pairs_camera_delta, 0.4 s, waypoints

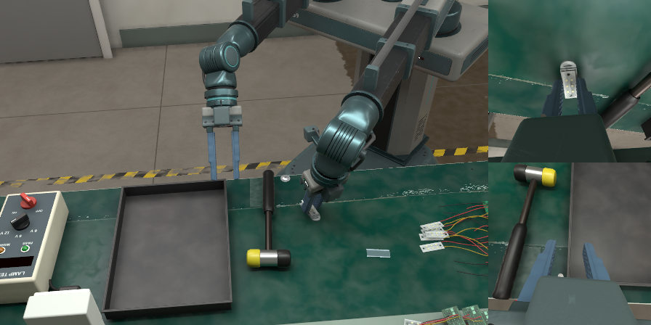R -39 24 1030, 5 100 -2, -100 5 0, 34. L 139 88 1031, -9 50 86, -90 32 -28, 16. Camera 789, -4 -74 -68

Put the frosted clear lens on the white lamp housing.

R: position x=+0 y=+0 z=+0 rotation rx=+0.1 ry=+0.0 rz=+0.0 | L: position x=+2 y=+0 z=-1 rotation rx=+0.4 ry=-1.0 rz=-0.4 grip=+12
